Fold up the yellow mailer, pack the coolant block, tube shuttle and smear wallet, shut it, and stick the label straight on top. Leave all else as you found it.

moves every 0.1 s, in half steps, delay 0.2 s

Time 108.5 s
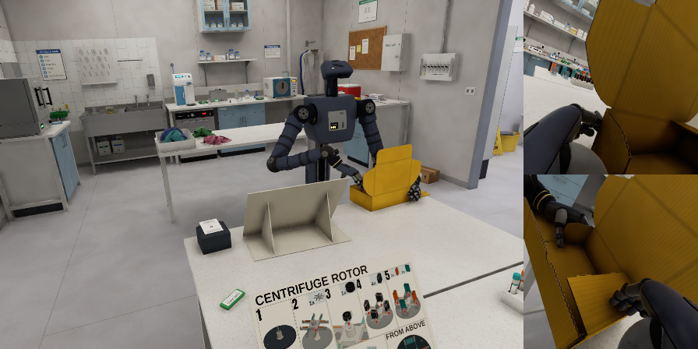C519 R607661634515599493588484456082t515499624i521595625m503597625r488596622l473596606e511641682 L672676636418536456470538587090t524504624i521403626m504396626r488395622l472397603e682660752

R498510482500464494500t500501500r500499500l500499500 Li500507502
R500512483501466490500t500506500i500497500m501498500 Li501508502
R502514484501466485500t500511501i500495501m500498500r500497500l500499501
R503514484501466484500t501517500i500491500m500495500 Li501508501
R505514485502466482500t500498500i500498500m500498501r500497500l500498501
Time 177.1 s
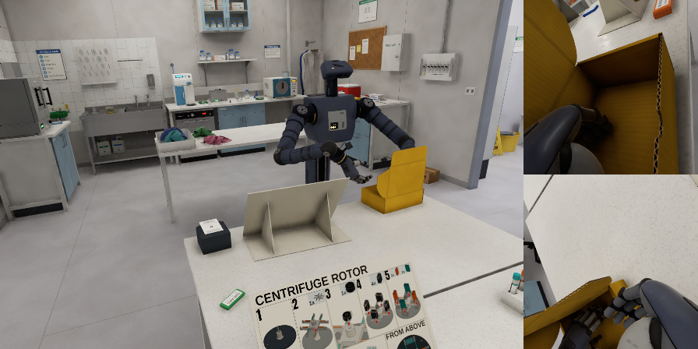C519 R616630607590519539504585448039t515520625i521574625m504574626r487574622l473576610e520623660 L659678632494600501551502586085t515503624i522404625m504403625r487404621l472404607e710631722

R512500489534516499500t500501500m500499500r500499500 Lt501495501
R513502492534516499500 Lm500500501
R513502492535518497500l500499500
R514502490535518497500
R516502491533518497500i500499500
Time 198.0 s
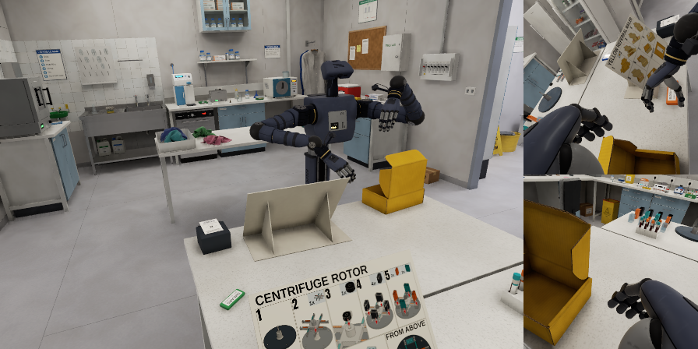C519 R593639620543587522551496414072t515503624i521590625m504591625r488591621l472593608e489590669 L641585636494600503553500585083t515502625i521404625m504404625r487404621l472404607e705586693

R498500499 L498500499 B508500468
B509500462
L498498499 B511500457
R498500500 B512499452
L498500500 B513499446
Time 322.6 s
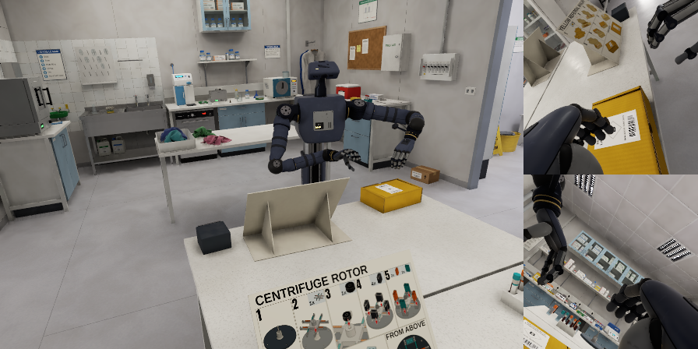C519 R614638660538547420523412459060t515510624i521585625m504585625r487585622l472587609e510647696 L668637649493600505573502568069t515495624i521411625m504411625r487411622l473411609e721596734

R470492499
hold
hold
R500500500e499496494
hold
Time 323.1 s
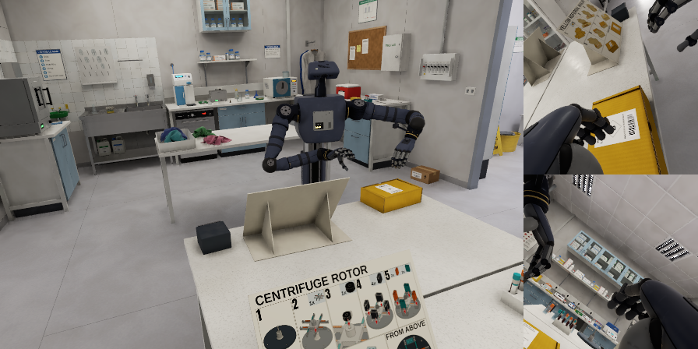C519 R609637660538547420523412459068t515505624i521588625m504588625r487589622l472590609e504646696 L669637650493600505573502568069t515495624i521411625m504411625r487410622l473411609e721596734

hold
hold
hold
hold
hold
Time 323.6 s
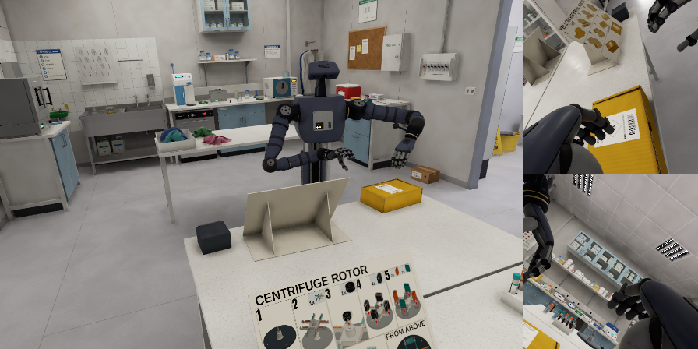C519 R608637660538547420523412459068t515505624i521588625m504588625r487589622l472590609e504645696 L669637649493600505573502568069t515495624i521411625m504411625r487410622l473411609e721596734

hold
hold
hold
hold
hold
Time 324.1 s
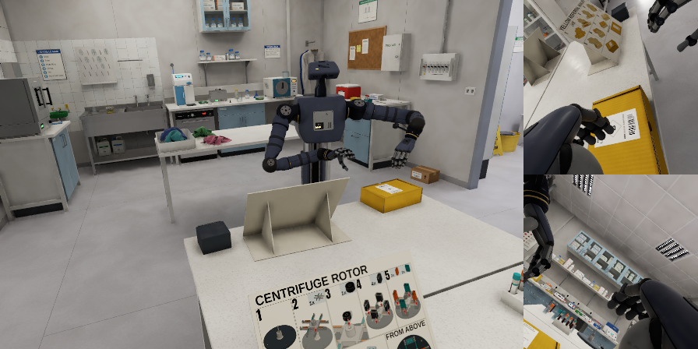C519 R608637660538547420523412459068t515505624i521588625m504588625r487589622l472590609e504645696 L669637649493600505573502568069t515495624i521411625m504411625r487410622l473411609e721596734

done
